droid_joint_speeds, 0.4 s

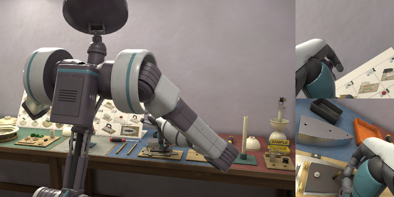R joints 52 37 -54 117 13 -91 70, 632 -116 37, -1 0 -100, 97 -24 -1, 0, tips 24 47 133, 27 70 136, 9 55 82. L joints 68 44 -32 106 26 -76 40, 845 301 343, 36 5 -93, -93 -10 -36, 39, tips 22 -17 145, 22 -99 147, 9 -54 92. Torso joints 505. Base. Camera -988 -625 677, 92 35 -20, 36 -93 0

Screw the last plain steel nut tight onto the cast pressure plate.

[0.02, 0.09, -0.02, 0.01, 0.13, 0.24, -0.23, 1.00, -0.009, -0.055, 0.030, -0.011, 0.055, 0.037, 0.000, 0.000, 0.000, 0.00, 0.00, 0.00, 0.00, 0.00, 0.00, 0.00, 0.67, 0.000, 0.000, 0.000, 0.000, 0.000, 0.000, 0.000, 0.000, 0.000, 0.000, 0.000, 0.000, 0.000]
